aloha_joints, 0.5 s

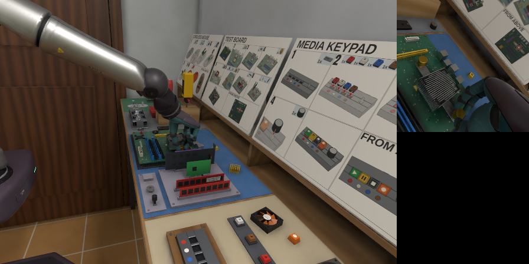R joints 35 26 29 93 14 34 -44, 597 -44 49, -1 0 -100, 92 39 -2, 10, tips 13 35 124, 25 60 125, 6 59 124, -10 41 57, -21 40 52. Torso joints 507. Base. Camera 404 -673 372, 34 86 -38, 94 -34 6
[0.603, 0.454, 0.498, 1.630, 0.239, 0.588, -0.767, 0.10, 0.013, 0.035, 0.124, 0.025, 0.060, 0.125, 0.006, 0.059, 0.124, -0.010, 0.041, 0.057, -0.021, 0.040, 0.052, 0.507, 0.000, 0.000, 0.000]

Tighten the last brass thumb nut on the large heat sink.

[-0.190, 0.362, -0.265, 1.723, -0.302, 0.486, 0.608, 0.00, 0.019, 0.050, 0.119, 0.022, 0.050, 0.122, 0.006, 0.055, 0.123, -0.011, 0.042, 0.056, -0.021, 0.041, 0.051, 0.506, 0.000, 0.000, 0.000]
